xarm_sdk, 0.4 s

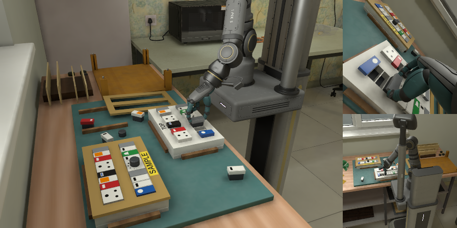R 326 213 884, 0 -1 -100, 100 1 0, 25, tips 13 14 104, 13 64 105, 6 38 52. Base. Camera 681 949 1321, -30 -83 -46, -94 34 0
arm.set_servo_cartesian([326.1, 213.3, 883.5, 179.8, 0.8, 90.5])
arm.set_gripper_position(259)
arm.move_thumb(12.6, 13.7, 104.4)
arm.move_index(12.8, 63.7, 105.3)
arm.move_middle(5.6, 37.9, 52.5)
base.move(0.0, 0.0, 0.0)

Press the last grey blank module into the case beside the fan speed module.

arm.set_servo_cartesian([325.9, 212.6, 873.4, 179.8, 0.9, 90.5])
arm.set_gripper_position(97)
arm.move_thumb(15.6, 50.1, 91.4)
arm.move_index(17.4, 29.2, 92.2)
arm.move_middle(5.6, 37.4, 53.1)
base.move(0.0, -0.1, 0.0)
